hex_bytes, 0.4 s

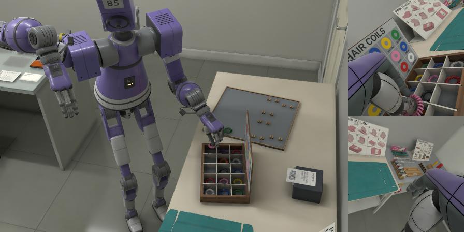R -388 826 1081, 0 100 0, 43 0 -90, 96, tips 15 -12 123, 21 106 124, 4 106 125, -13 107 122. L 107 1273 1319, 13 96 -23, -62 26 74, 0, tips 15 -38 124, 16 -57 125, 6 -44 69, -10 -41 61. Base. Camera 1397, -4 64 77, 100 6 0

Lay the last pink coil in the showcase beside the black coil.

800800800800800800000800800800800800800800800800800800800A656CFA709098237F5FFD800800800800800800800800800800800800800800800
